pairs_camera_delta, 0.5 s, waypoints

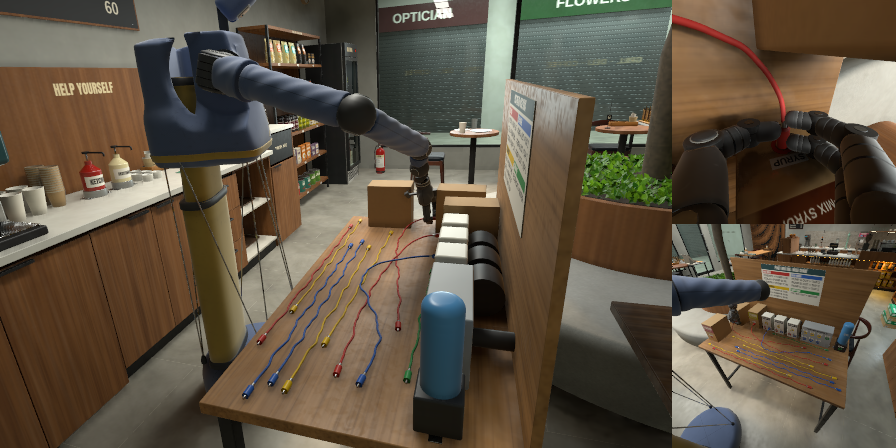R 412 -23 1765, 31 76 57, 28 -65 71, 4, tips 0 -15 158, 15 10 161, -15 14 160. Base. Camera 637, -5 -94 -34

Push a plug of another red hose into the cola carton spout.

position x=+1 y=+1 z=+1 rotation rx=+0.0 ry=+0.2 rz=+0.0 grip=+25 thumb thumb_x=+0 thumb_y=-11 thumb_z=+1 index index_x=+0 index_y=+14 index_z=+0 middle middle_x=+0 middle_y=+12 middle_z=+0 | base forward=+0 left=+0 turn_left=+0.0
